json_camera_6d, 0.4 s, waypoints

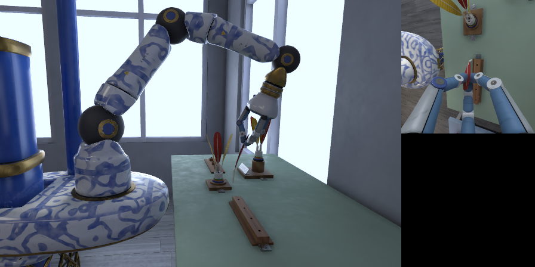R 140 21 773, -36 88 30, 84 45 -31, 0, tips 0 -9 146, 6 4 146, -6 4 146. Base. Camera 345, 2 -99 -16
{"arm": {"position": [0.140, 0.021, 0.773], "rotation": [0.412, -0.137, 0.901, 0.836, 0.449, -0.315], "gripper": 0.000, "thumb": [0.000, -0.009, 0.146], "index": [0.006, 0.004, 0.146], "middle": [-0.006, 0.004, 0.146]}, "base": [0.000, 0.000, 0.000]}

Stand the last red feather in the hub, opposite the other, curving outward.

{"arm": {"position": [0.103, 0.003, 0.836], "rotation": [0.837, -0.079, 0.541, 0.507, 0.482, -0.714], "gripper": 0.005, "thumb": [0.000, 0.006, 0.138], "index": [-0.010, -0.007, 0.135], "middle": [0.010, -0.008, 0.134]}, "base": [0.000, 0.000, 0.000]}
